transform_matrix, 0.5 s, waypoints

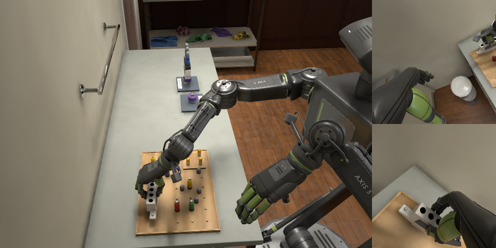R 675 -102 78, 0 -2 -100, 98 -21 0, 24, tips 15 27 124, 23 66 125, 5 66 125, -10 41 58, -21 39 53. L 457 225 335, 0 0 -100, -100 0 0, 96, tips 15 12 123, 21 -106 124, 4 -106 125, -13 -107 122, -28 -104 102. Base. Camera 758 646 949, -21 -76 -61, -96 28 -1
right matrix: 0.212 0.977 -0.001 0.675 0.977 -0.212 -0.015 -0.102 -0.015 0.003 -1.000 0.078; gripper: 0.024; thumb: 0.015 0.027 0.124; index: 0.023 0.066 0.125; middle: 0.005 0.066 0.125; ring: -0.010 0.041 0.058; little: -0.021 0.039 0.053
left matrix: 0.000 -1.000 -0.003 0.457 -1.000 0.000 0.000 0.225 0.000 0.003 -1.000 0.335; gripper: 0.096; thumb: 0.015 0.012 0.123; index: 0.021 -0.106 0.124; middle: 0.004 -0.106 0.125; ring: -0.013 -0.107 0.122; little: -0.028 -0.104 0.102
base: 0.000 0.000 0.000

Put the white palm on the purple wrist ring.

right matrix: 0.212 0.977 -0.001 0.642 0.977 -0.212 -0.017 -0.157 -0.016 0.002 -1.000 0.136; gripper: 0.009; thumb: 0.018 0.060 0.111; index: 0.021 0.048 0.119; middle: 0.005 0.050 0.119; ring: -0.010 0.041 0.057; little: -0.021 0.040 0.052
left matrix: 0.000 -1.000 -0.003 0.456 -1.000 0.000 0.000 0.225 0.000 0.003 -1.000 0.335
